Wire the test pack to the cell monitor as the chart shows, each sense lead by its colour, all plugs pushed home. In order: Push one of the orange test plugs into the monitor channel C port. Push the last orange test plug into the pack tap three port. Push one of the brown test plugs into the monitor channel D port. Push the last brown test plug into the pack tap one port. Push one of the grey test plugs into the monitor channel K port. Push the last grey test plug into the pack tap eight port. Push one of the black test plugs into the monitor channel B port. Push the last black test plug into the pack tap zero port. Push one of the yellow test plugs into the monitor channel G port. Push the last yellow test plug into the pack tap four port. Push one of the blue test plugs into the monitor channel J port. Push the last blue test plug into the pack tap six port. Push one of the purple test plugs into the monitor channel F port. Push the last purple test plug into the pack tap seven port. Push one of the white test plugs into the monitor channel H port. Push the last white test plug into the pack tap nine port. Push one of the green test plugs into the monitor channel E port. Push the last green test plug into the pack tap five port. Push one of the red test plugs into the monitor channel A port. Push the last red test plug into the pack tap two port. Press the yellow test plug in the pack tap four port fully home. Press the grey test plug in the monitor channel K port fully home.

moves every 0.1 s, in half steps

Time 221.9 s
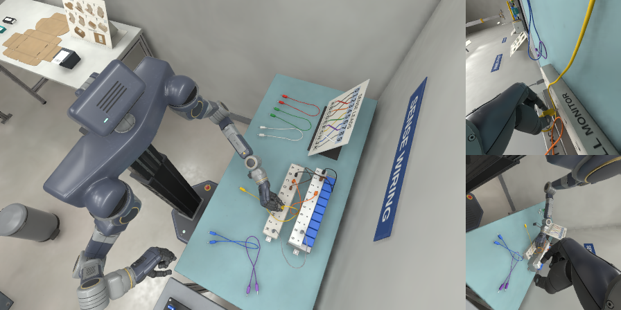C564 R426716255555582484527500596014t515526624i515568625m506543574r490540566l478539559e347728256 L523785317582540459545500589001t516465624i516442626m506455563r490457556l478458550e455748426

L499502502t503478491i504523490l500500501
L502510505t505467484i507533482m500500501r499500501
L504522510t505464481i507536478e495504496
L507532514i507537478e481512488
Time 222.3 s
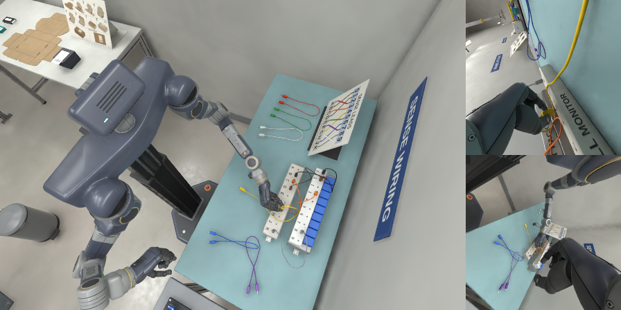C564 R425716255555582484527500596014t515526624i515568625m506543574r490540566l478539559e347728256 L523786318582539458545501589000t516463624i516442626m506455563r490457556l478458551e454749426

L507536514i508537478m500500499r500500499e469518476
L510532513t508466482e475514481
Lt507467483e492506493
hold
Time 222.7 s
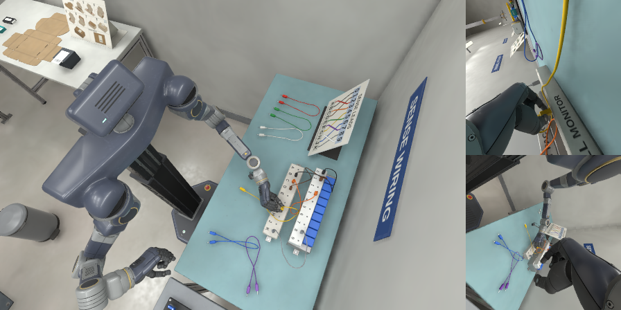C564 R425716255555582484527500596014t515526624i515568625m506543574r490540566l478539559e347728256 L523789318582539457546502589000t511460622i515439626m506455562r490457556l478458551e450751423

hold
hold
hold
L502508505t507476489i506533485
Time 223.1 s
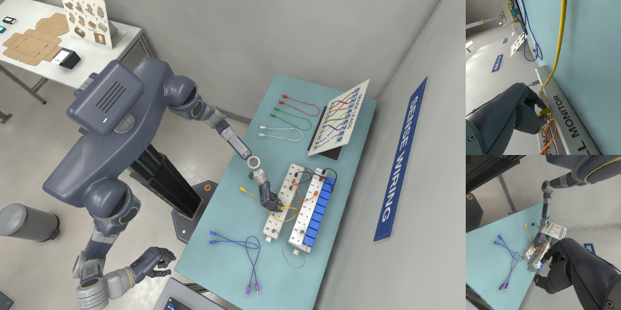C564 R425716255555582484527500596014t515526624i515568625m506543574r490540566l478539559e347728256 L523789318582539457546502589000t510459622i515438626m506455562r490457556l478458551e450751423

L498500499500500500500t503492497i502512497
L498500499t500501500i500499500
Lt499501500i499497500
Lt499502500i499496500
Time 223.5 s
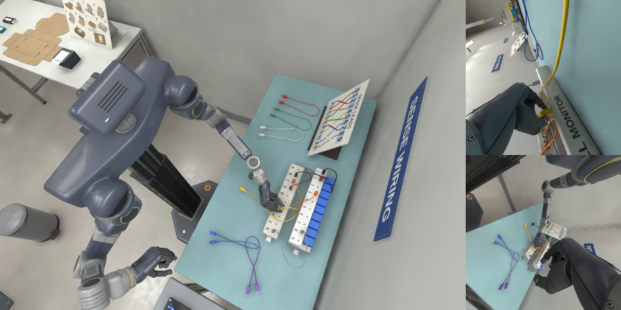C564 R426716256555582484527500596014t515526624i515568625m506543574r490540566l478539559e347728256 L523789318582539457546502589001t509462623i515436627m506455562r490457556l478458551e450751423

Lt500503500i499496500
Lt503510501i500495499m500501505r500500503l501502503
Lt504510501i500498499m500501504r500501504l500501503
Lt504507501m500501507r500502507l501502505
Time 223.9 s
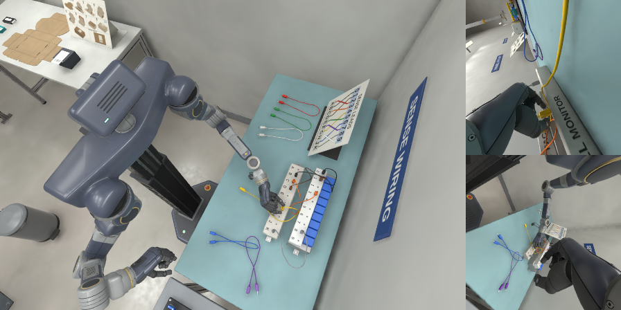C564 R426716255555582484527500596014t515526624i515568625m506543574r490540566l478539559e347728256 L523789318582539457546502589012t512470623i515432626m506456566r490458559l478460554e450751423

Lt503503501m500500504r500501504l500500503
L494488504i500501500r500499503l500500503
L486472507m500500502r500500502l500500502
L479460513501502503500m500500502r500500502e561452557
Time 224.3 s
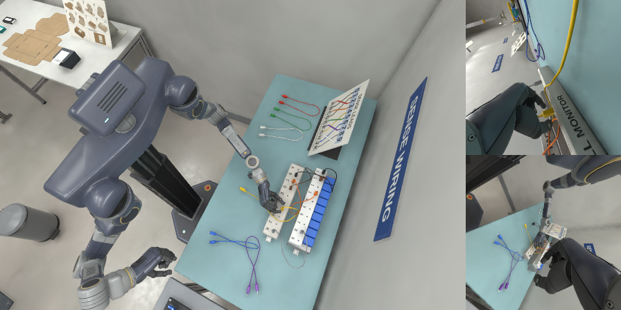C564 R426716255555582484527500596014t515526624i515568625m506543574r490540566l478539559e347728256 L522787318582539458545502589015t514474624i515432626m507456570r490458563l478460557e453749427

L476452516501506509500m500500502l501500501e574438563
L472450515500508515500m500500502r500501501l501500501e533458542
L474454515502510522500m500500502r500501501e505478526
L477462519503514529500m500500502e514474523
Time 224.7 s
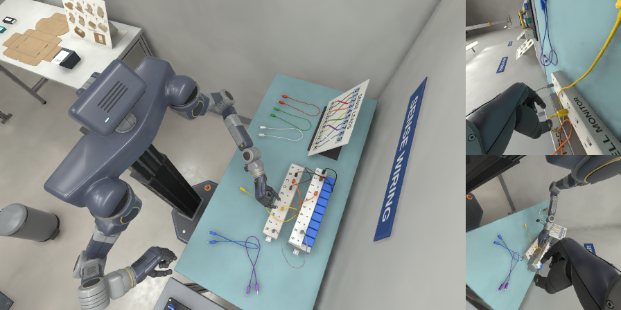C564 R426716256555582484527500596014t515526624i515568625m506543574r490540566l478539559e347728256 L516777322574548454550506586014t515474624i515432626m507457573r490459565l479460559e462739437

L476468516504516532500r500500501
L479474515505516535500
L481482516507514535500
L481486516508514533500
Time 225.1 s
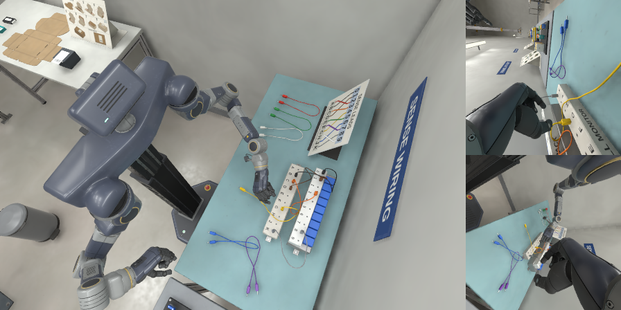C564 R426716255555582484527500596014t515526624i515568625m506543574r490540566l478539559e347728256 L511772325554567449557515581014t515474624i515432626m507457574r490460566l479460559e468732440

L481490516509514532500
L481494514510512532500
L481498514512510533500
L481502514515510532500
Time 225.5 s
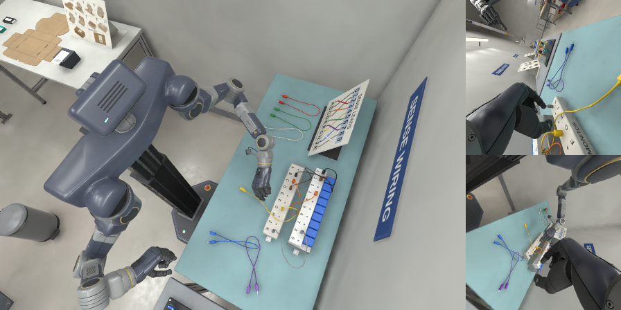C564 R426716256555582484527500596014t515526624i515568625m506543574r490540566l478539559e347728256 L507771328534580450560523577014t515474624i515432626m507457574r490460566l479460559e476727440

L482506512517510533500
L484508513518508531500
L482512512518508531500
L482514512520508530500
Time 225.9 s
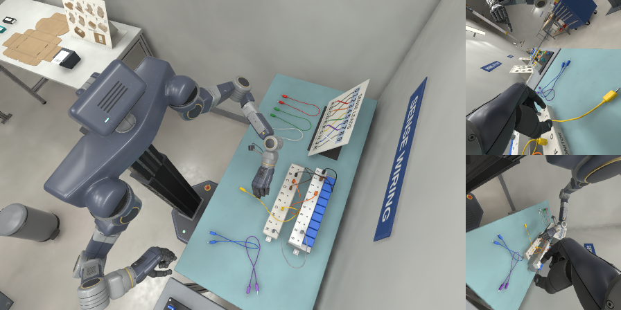C564 R426716255555582484527500596014t515526624i515568625m506543574r490540566l478539559e347728256 L501774331506592462559528576014t515474624i515432626m507457574r490460566l479460559e484722437

L483514510523506529500e533488472
L483516510523506529500e531490472
L483518510523506529500e533490468
L483520510525504528500
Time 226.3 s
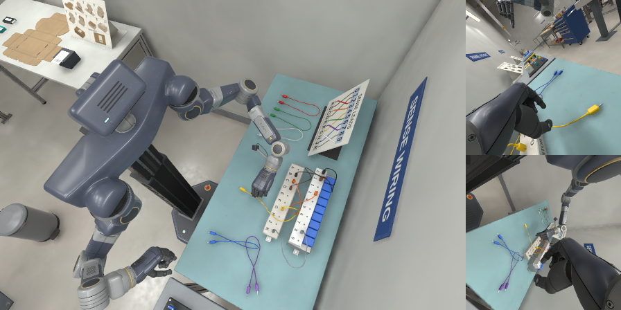C564 R426716256555582484527500596014t515526624i515568625m506543574r490540566l478539559e347728256 L498777333487596476557527578014t515474624i515432626m507457574r490460566l479460559e491719431

L484520508526504526500
L484522508527504524500
L484522508528504522500
L484522508530504523500
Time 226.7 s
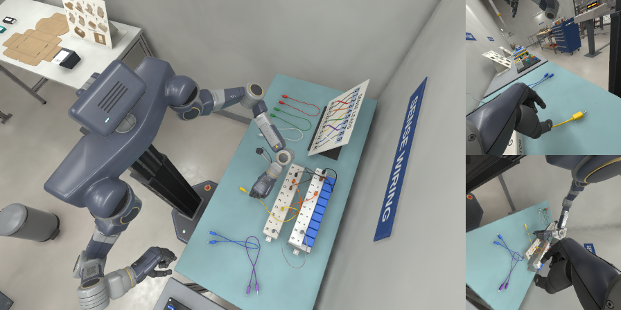C564 R426716255555582484527500596014t515526624i515568625m506543574r490540566l478539559e347728256 L494782336468595497555522581014t515474624i515432626m507457574r490460566l479460559e497717422

L486524507530504521500
L486524507531502519500
L487524505532502517500
L488524504532502517500
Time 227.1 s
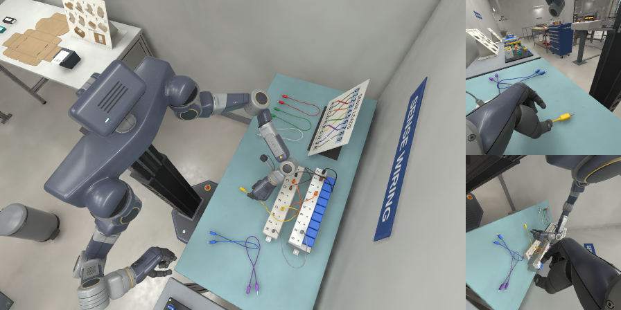C564 R426716255555582484527500596014t515526624i515568625m506543574r490540566l478539559e347728256 L490787338452585522554509584014t515474624i515432626m507457574r490460566l479460559e502717411

L488522504526502515500
L492516503520502510500
L495508502511502505500
hold
